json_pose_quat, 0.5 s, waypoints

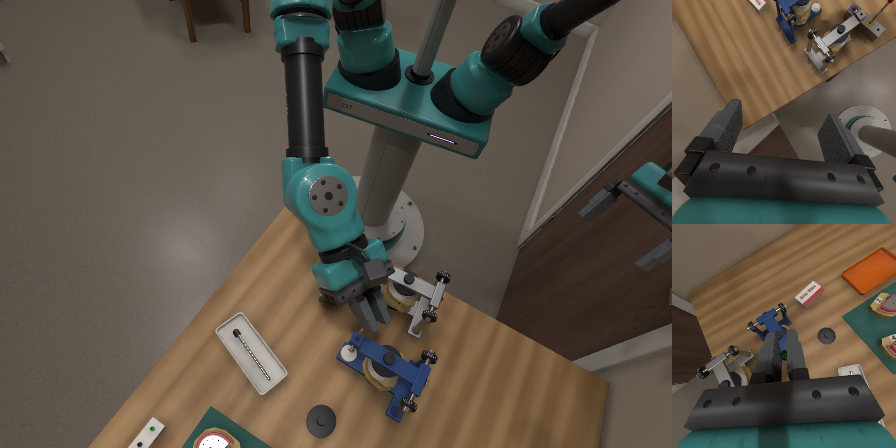R 822 64 223, 47 66 -59, 81 -58 1, 10. L 597 366 305, 51 -33 -80, -75 -63 -21, 94. Camera 1040 14 760, -54 -8 -84, -33 94 12
{"right": {"position": [0.822, 0.064, 0.223], "rotation": [0.205, -0.791, -0.410, -0.405], "gripper": 0.010}, "left": {"position": [0.597, 0.366, 0.305], "rotation": [0.036, 0.845, -0.428, 0.317], "gripper": 0.094}}

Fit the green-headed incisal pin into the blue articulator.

{"right": {"position": [0.824, 0.065, 0.197], "gripper": 0.000}}
